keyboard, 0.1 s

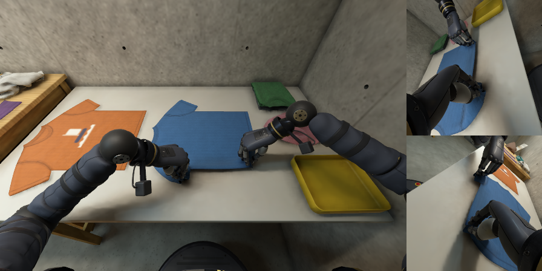R 162 479 301, -1 100 -8, -100 -1 0, 0, tips 15 37 125, 22 52 126, 5 52 126, -12 47 122, -28 49 109. L -77 461 238, 0 100 0, -89 0 -46, 0, tips 14 -39 125, 21 -53 126, 3 -50 126, -13 -47 122, -28 -49 109. Base. Head 0 49. Camera 510, 0 75 66, 100 0 0

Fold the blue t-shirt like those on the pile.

R> r4 w3 k1 L> a1 r8 w4 e1
